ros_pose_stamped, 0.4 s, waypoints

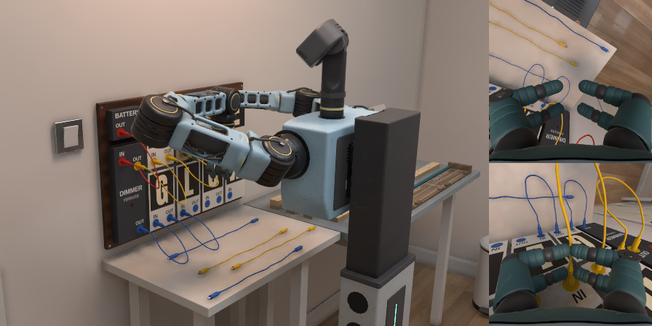R 545 22 260, 7 50 -86, 0 87 50, 0, tips 19 -7 107, 19 6 106, -19 11 107, -19 -11 107. L 304 145 277, 4 1 -100, -45 89 -1, 18, tips 19 17 109, 19 -17 109, -19 -17 109, -19 17 109. Base. Camera -684 1263 741, 61 -75 -27, -77 -63 1
right_pose: {position: {x: 0.5447, y: 0.0218, z: 0.2600}, orientation: {x: 0.006, y: 0.965, z: 0.259, w: 0.032}}
right_gripper: {position: 0.0000}
right_thumb: {thumb_x: 0.0186, thumb_y: -0.0070, thumb_z: 0.1067}
right_index: {index_x: 0.0186, index_y: 0.0063, index_z: 0.1064}
right_middle: {middle_x: -0.0186, middle_y: 0.0108, middle_z: 0.1067}
right_ring: {ring_x: -0.0186, ring_y: -0.0109, ring_z: 0.1068}
left_pose: {position: {x: 0.3037, y: 0.1445, z: 0.2774}, orientation: {x: -0.230, y: 0.973, z: 0.002, w: 0.022}}
left_gripper: {position: 0.0178}
left_thumb: {thumb_x: 0.0186, thumb_y: 0.0172, thumb_z: 0.1092}
left_index: {index_x: 0.0186, index_y: -0.0168, index_z: 0.1087}
left_middle: {middle_x: -0.0186, middle_y: -0.0168, middle_z: 0.1088}
left_ring: {ring_x: -0.0186, ring_y: 0.0172, ring_z: 0.1090}
base: {forward: 0.0000, left: 0.0000, turn_left: 0.000}

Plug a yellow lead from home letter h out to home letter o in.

right_pose: {position: {x: 0.5435, y: 0.0220, z: 0.2602}, orientation: {x: 0.006, y: 0.965, z: 0.259, w: 0.031}}
right_gripper: {position: 0.0215}
right_thumb: {thumb_x: 0.0186, thumb_y: -0.0183, thumb_z: 0.1090}
right_index: {index_x: 0.0186, index_y: 0.0188, index_z: 0.1093}
right_middle: {middle_x: -0.0186, middle_y: 0.0194, middle_z: 0.1094}
right_ring: {ring_x: -0.0186, ring_y: -0.0195, ring_z: 0.1088}
left_pose: {position: {x: 0.3027, y: 0.1446, z: 0.2777}, orientation: {x: -0.230, y: 0.973, z: 0.001, w: 0.023}}
left_gripper: {position: 0.0176}
left_thumb: {thumb_x: 0.0186, thumb_y: 0.0168, thumb_z: 0.1094}
left_index: {index_x: 0.0186, index_y: -0.0171, index_z: 0.1089}
left_middle: {middle_x: -0.0186, middle_y: -0.0171, middle_z: 0.1090}
left_ring: {ring_x: -0.0186, ring_y: 0.0174, ring_z: 0.1092}
